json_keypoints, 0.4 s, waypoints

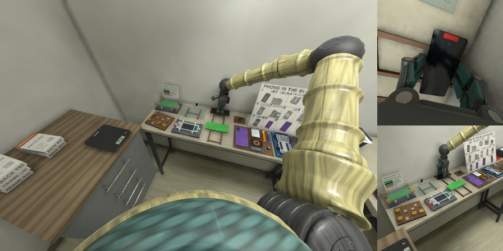R 786 -519 24, 7 -5 -100, 81 -58 8, 73. Base. Head -19 46. Camera 126 -28 665, 66 -23 -72, -33 -95 0
{"arm": {"points": [777.6, -513.1, 143.7, 748.1, -492.3, 20.2, 823.4, -546.0, 28.1]}, "base": [0.0, 0.0, 0.000], "head": [-0.331, 0.802]}

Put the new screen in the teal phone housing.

{"arm": {"points": [778.5, -513.1, 139.3, 747.1, -491.5, 16.4, 822.5, -545.2, 22.8]}, "head": [-0.329, 0.802]}
